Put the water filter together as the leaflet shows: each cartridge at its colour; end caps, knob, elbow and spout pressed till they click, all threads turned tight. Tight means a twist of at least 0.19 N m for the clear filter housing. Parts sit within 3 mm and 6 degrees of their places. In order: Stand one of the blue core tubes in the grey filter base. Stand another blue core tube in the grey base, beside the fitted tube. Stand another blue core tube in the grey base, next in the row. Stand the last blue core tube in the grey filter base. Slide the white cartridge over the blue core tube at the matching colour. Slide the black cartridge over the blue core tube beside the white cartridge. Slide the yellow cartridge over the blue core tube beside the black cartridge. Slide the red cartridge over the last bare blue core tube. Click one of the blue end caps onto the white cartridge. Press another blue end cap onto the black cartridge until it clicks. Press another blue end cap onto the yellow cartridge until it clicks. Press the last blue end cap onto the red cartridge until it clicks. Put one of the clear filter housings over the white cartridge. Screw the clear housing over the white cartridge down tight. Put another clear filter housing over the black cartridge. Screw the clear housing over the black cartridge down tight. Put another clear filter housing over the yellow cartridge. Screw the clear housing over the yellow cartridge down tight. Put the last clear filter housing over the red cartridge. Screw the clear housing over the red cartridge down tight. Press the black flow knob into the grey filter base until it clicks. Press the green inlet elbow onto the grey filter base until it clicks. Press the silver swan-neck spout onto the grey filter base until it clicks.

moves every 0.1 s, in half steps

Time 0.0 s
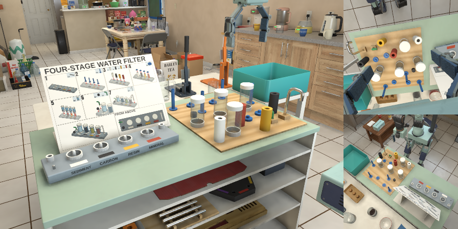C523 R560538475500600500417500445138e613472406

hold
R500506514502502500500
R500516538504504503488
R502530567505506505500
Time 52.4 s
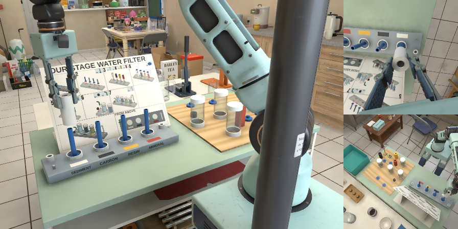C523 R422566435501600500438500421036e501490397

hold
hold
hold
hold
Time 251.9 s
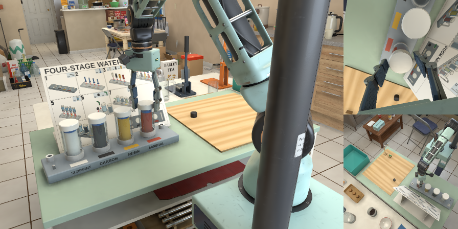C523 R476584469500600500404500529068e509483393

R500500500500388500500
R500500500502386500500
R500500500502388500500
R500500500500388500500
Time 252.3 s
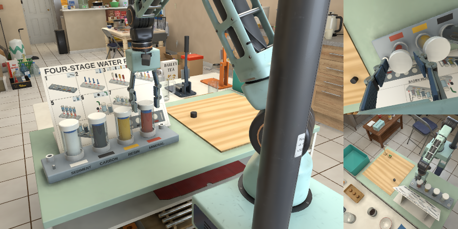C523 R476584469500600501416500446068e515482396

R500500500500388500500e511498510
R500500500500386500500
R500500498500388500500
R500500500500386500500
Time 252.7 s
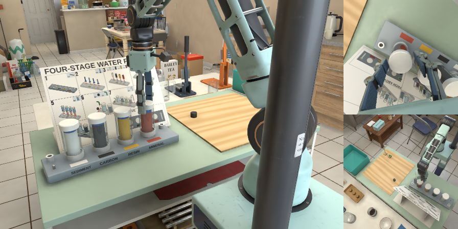C523 R476584469499600500487500401068e518481398

R500500500500386500500
R500500500502388500500
R500500500502386500500
R500500500500386500500
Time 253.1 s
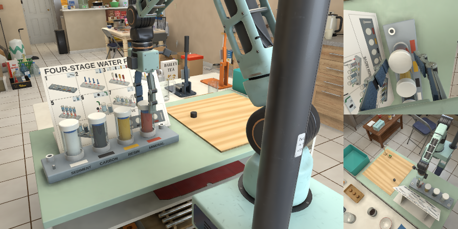C523 R476584468499600500567500426068e522481401

R500500500500388500500
R500500500500394500500
R500500500502408500500e505500505
R500502500500436500479
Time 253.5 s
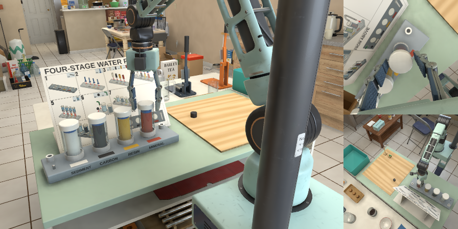C523 R476584469500600500600500492068e524481403

R500500500500472500500
hold
hold
hold
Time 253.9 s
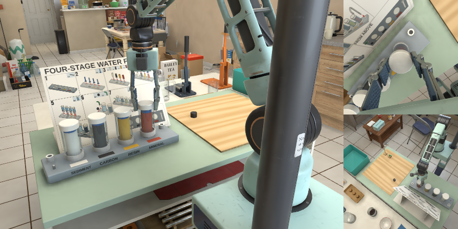C523 R476584469500600500600500498054e525481404

hold
R500500500500518500500
R500500500500552500490
R500500500500582500500
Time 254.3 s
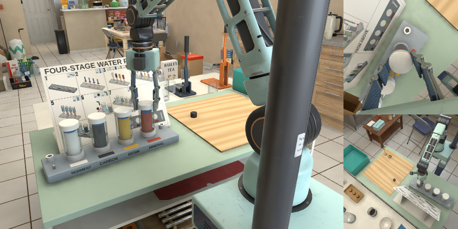C523 R476584469500600500596500472054e524481403

R500500500500600500500
R500500500500610500500
R500500500500612500500
R500500500500612500500
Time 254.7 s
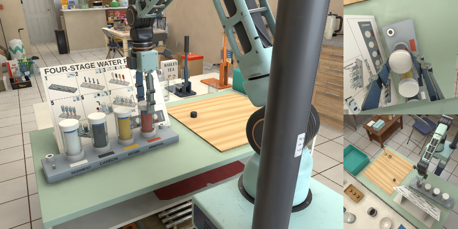C523 R476584469500600500544500410054e522481401

R500500500500612500500e480502487
R500500500500614502500
R500500500500612502500
R500500500498612502500
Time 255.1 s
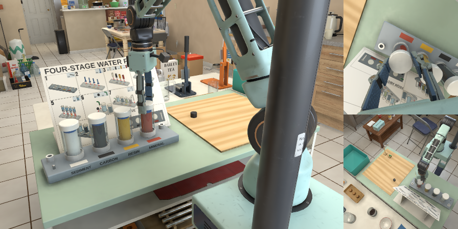C523 R476584469500600501460501408054e518481398

R500500500498616502500
R500500500498616502500
R500500500498614502500e476508488
R500500502500614502500
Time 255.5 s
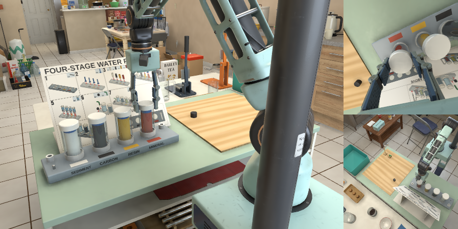C523 R476584468501600501404501472054e514482395

R500502500500612502500
R500502502500614502500
R500502500500616502500
R500502500500614502500
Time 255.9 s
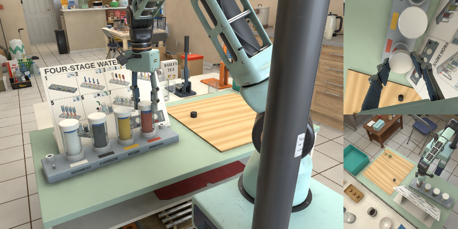C523 R476585468501600500411501546054e509484393

R500502500500612502500e472512484
R500502500500610500500
R500502500502612500500
R500502500500608500500
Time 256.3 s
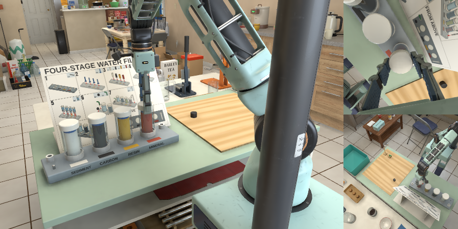C523 R476585469500600499487501599054e503487390

R500502500500592500500
R500502500500564500500
R500500500500530500500
hold
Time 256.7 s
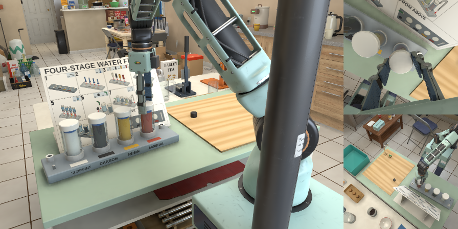C523 R476585469500600500525500597054e499489388

hold
R500500500500500500514
hold
hold
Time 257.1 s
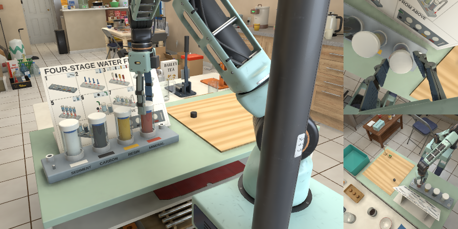C523 R476585469500600500526500597065e499489388

hold
R500500500500494500500
R500500500500466500500
R500500500500434500500
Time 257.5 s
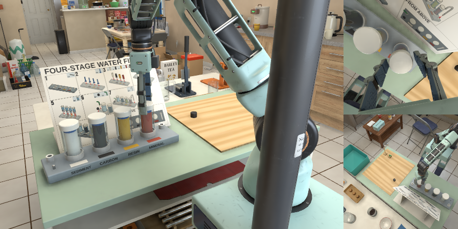C523 R476585469500600499507501600068e500488389

R500500500502408500500
R500500500502394500500e523488510
R500500500500390500500
R500500500500388500500
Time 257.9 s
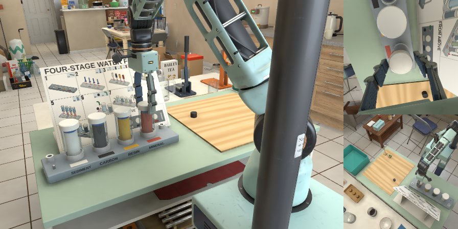C523 R476585469500600500433500574068e505485391

R502500500500384500500
R500500500500388500500
R500500500502388500500
R500500500502386500500
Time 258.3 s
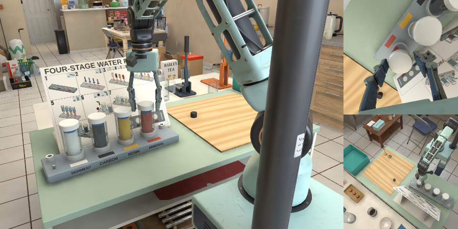C523 R476585469500600501400500496068e512483394

R500498500500388500500
R500500500500388498500
R500500500500386500500e513496508
R500500500500388500500
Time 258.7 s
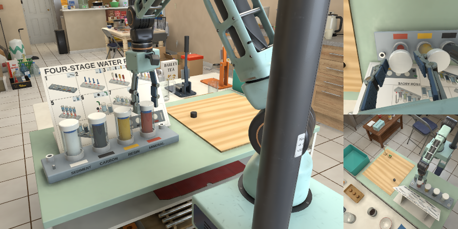C523 R476585469500600500438500422068e516482397

R500500500500390500500
R502500500500386500500
R500500500500386500500
R498500500500386500500
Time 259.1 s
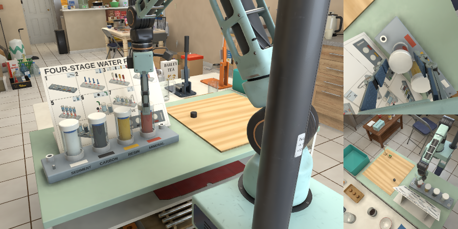C523 R476585469500600500520500402068e520481400

R500500500502390500500
R502500500502390500500
R500500500500388500500
R500500500500388500500e509500509
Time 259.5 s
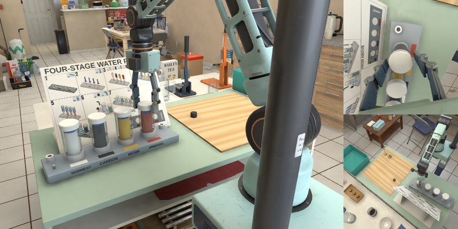C523 R476585469500600500587500451068e523481403

R500500500500400500500
R500500500500420500479
R500500500500454500500
R500500500500484500500
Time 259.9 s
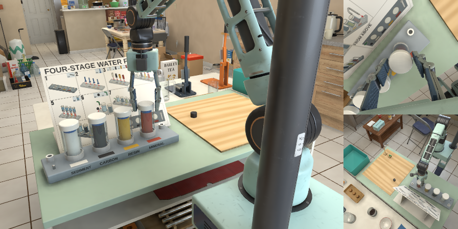C523 R476585469500600499600500498056e525481404

hold
hold
hold
R500500500500506500500
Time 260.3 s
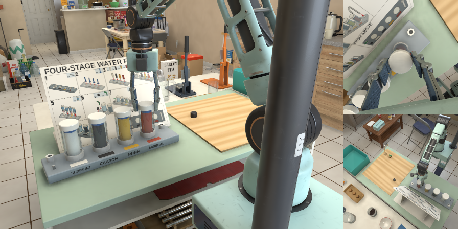C523 R476585469500600499600500498055e525481404

R500500500500534500490
R500500500500566500500
R500500500500590500500
R500500500500604500500
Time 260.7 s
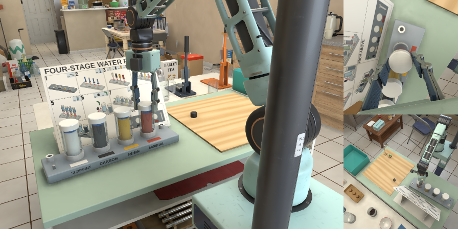C523 R476585469500600500584500446055e523481403

R500500500500608500500
R500500500500610500500
R500500500500612500500e480502485
R500500500500612500500
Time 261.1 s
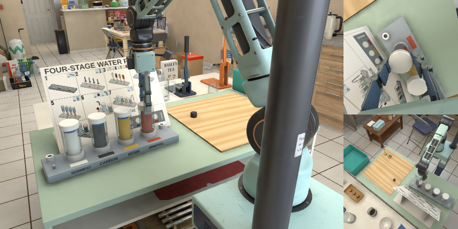C523 R476585469500600500516500401055e520481400

R500500500500610500500
R500500500500612500500
R500500500500612500500
R500500500500610502500
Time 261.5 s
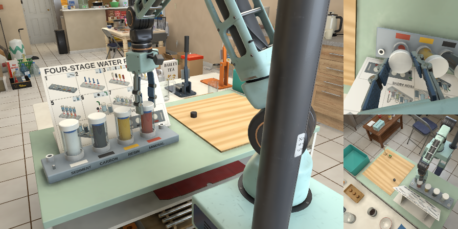C523 R476585469500600500444500417055e517481398

R500500500500610502500
R500500500500610502500e476506486
R500500500498610502500
R500500500498610502500
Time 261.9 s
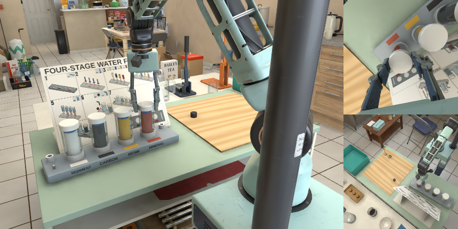C523 R476585469501600500400501497055e512483395

R500500500500610502500
R500500500500610502500
R500500500500612502500
R500500500500612500500e472512484
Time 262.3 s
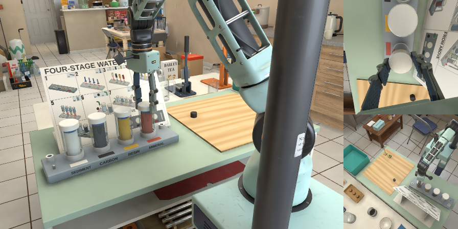C523 R476585469500600500431501573055e507484393

R500500500500612500500
R500500500500608500500
R498500500500592500500
R500500500500572500500
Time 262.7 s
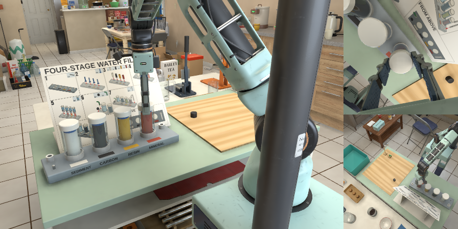C523 R476585469500600500490500600055e502487389

R500500500500560500500
R500500500498550498500e479512491
R502500500500532498500
hold
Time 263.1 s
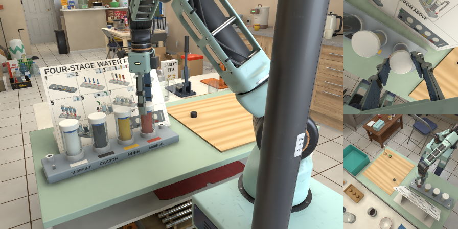C523 R476585469501600500524500597055e499489388

hold
R500500500500502500513
hold
hold
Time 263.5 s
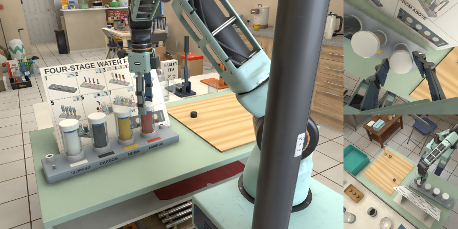C523 R476585469500600500525500597067e499489388

hold
hold
hold
R506478501500498500500
R514456504500494498500
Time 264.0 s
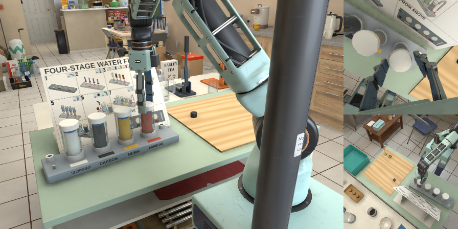C523 R477582469501600500524500597068e499488388

R534448513499484496500
R553456522499472494496
R562472528499468494500
R562490528499468494492
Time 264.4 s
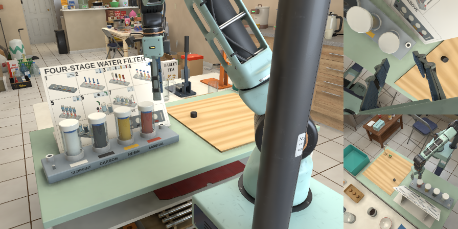C523 R488574474505600500504500600062e505485390

R558504531499466492500
R559512535501466492496
R557516537501466492500
R553518538501468492497
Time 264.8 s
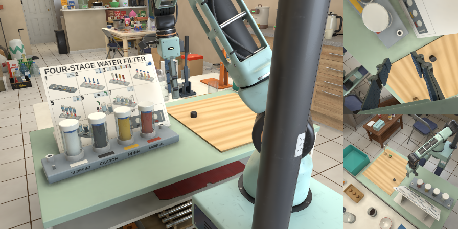C523 R500576480509600501481500598056e508485395

R548524544503468492500
R544526545503466492497
R541530549503466492500
R536532554505468493500e493520531
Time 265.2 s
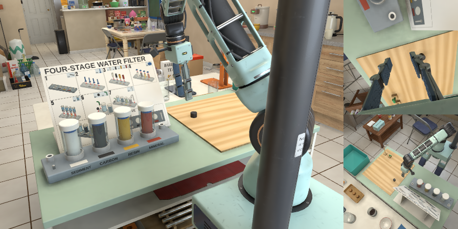C523 R511583492514599507454501589049e508488402

R532534556505468493500
R529536559505466493500
R527540563507466495500
R524544564507468495500
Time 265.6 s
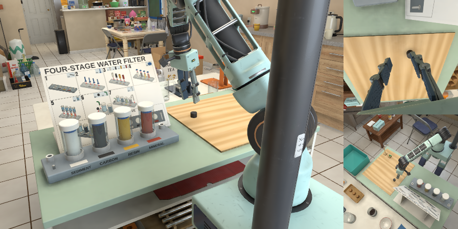C523 R517592505517598514433501574049e507493411

R521548562507470495500
R518548555507472497500
R514544541504480499500
R507532523504488499500
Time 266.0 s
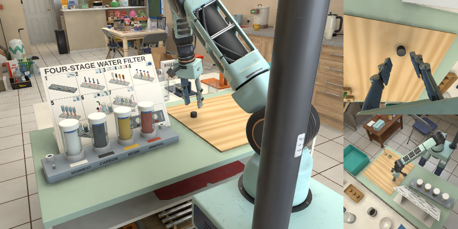C523 R521601516516597519421501561049e509499421

R500518510
R500506502
hold
hold
hold
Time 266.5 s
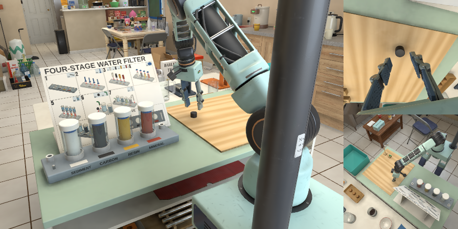C523 R521603517516596521420500560049e508500422

hold
R500514500500500502500
R500528500
R500534500
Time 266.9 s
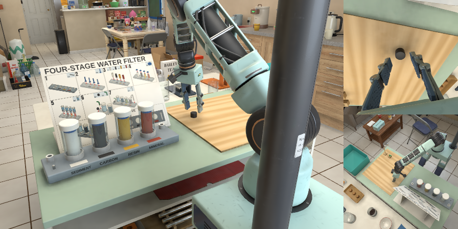C523 R521607517515597521420500560049e508500423

R500532502
R500526500
R500518500
R500508500
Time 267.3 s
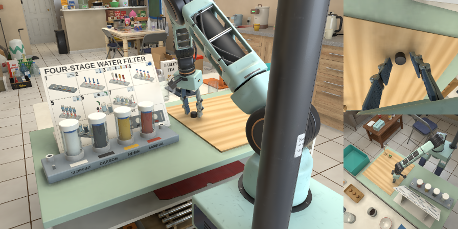C523 R521612517515597521420500560050e508503424

hold
hold
R500500500500500500468
hold
hold
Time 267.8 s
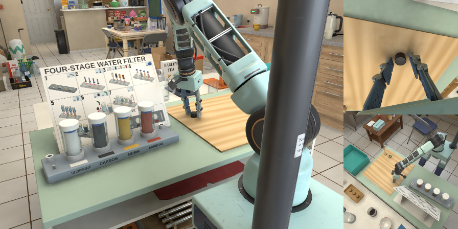C523 R521612517515597521420500560036e508503425

hold
hold
hold
hold
hold
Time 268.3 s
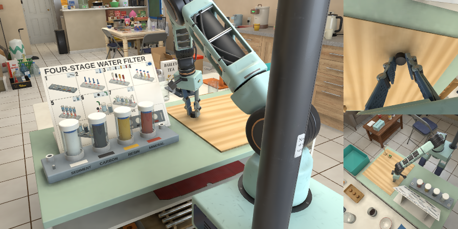C523 R521612517515597521420500560026e508503425

R495476495500498500500
R488452488500496500500
R470434471500492500500
R452428456498488500500
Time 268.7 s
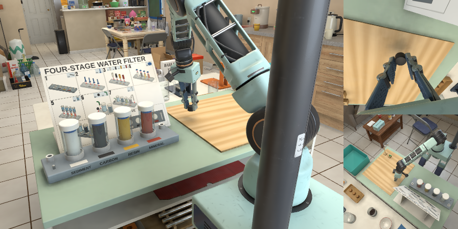C523 R518603514514597522418499557026e508498419

R439428446498484500500
R434436441498484500500
R431440439500482500500
R433446439500482498500e502468438
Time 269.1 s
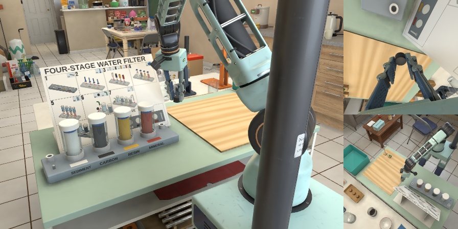C523 R501587499511596524410499544026e510488404

R433450437498482500500e503472442
R427452436498482500500e510474447
R429456436498482500500e516478452
R429458436498480500500
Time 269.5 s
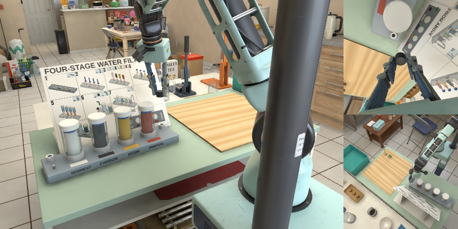C523 R486577485508597525405500531026e512482392

R427460434498480500500
R424460432500480500500
R424464432500480500500
R424468432498480500500
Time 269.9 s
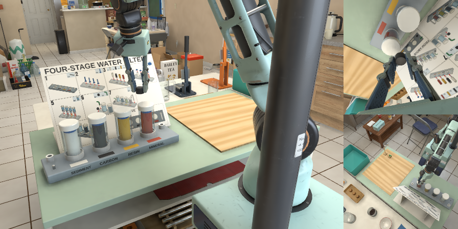C523 R472569472504596526402500518026e515478383

R422470429498480500500
R424474432500480500500
R424478432500478502500
R422482429498478502500
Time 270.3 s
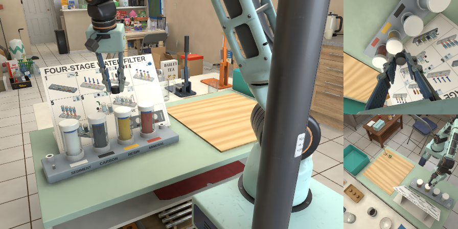C523 R454563457500596526400500502026e516477378

R420486427498478500500
R418494427500478500500e475510478
R422502429500480500500
R420508427498480502500
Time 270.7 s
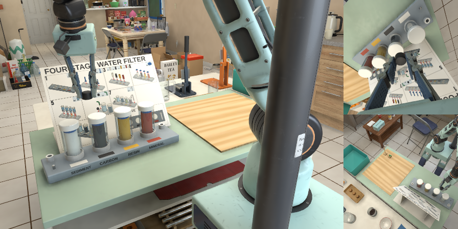C523 R434561439496597525401500484026e511479374

R422520431500480502500
R427534436500480500500
R431552437500480500500
R438566446500482502500
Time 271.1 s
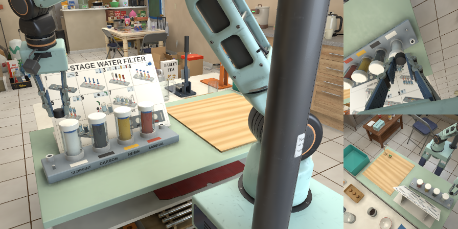C523 R420569426493597525404501471026e503484371

R454582458500488502500
R468594471500492502500
R482596483500494502500
R491588493
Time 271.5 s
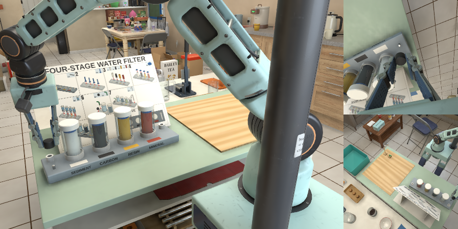C523 R413588419491597524407500464026e494490369

R498566498
R500544500e484512496
R502522500e491508495
R502510500
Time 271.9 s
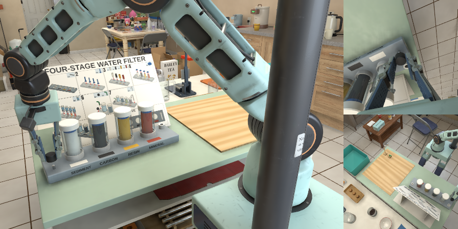C523 R412599419490597524407500464026e491493368

hold
hold
hold
R500512500
R500524500
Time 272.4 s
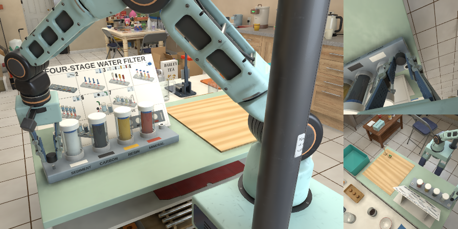C523 R412600419490597524407500464026e490493368

R500522500500506500500
R498510500500516500500
R498506500500524500500
R498508500500528500500
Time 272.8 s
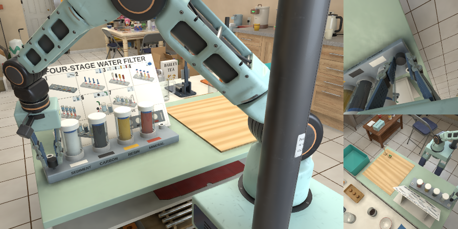C523 R412604419493597525403500474026e487496367

R498506500500530500500
R500506500500530500500
R500508500500522500500
R500510500500512500500
